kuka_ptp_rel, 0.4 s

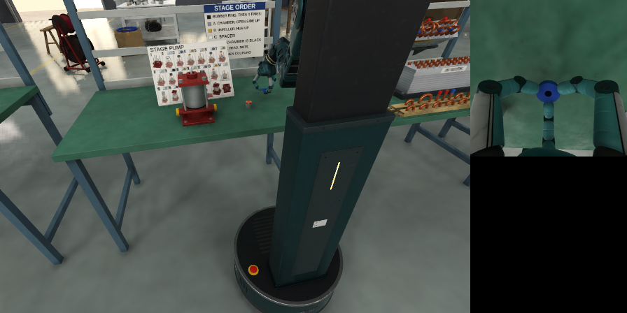R joints 13 36 74 39 -96 113, 587 -46 819, 0 1 -100, -46 -89 -1, 32, tips 0 -25 136, 21 12 136, -20 12 136. Torso joints 616. Base. Camera -584 349 1328, 78 -14 -62, -20 -98 -3

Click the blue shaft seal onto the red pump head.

PTP_REL {A1 -5.54, A2 -0.14, A3 12.96, A4 0.41, A5 -7.89, A6 10.74}
GRIP(17.2)
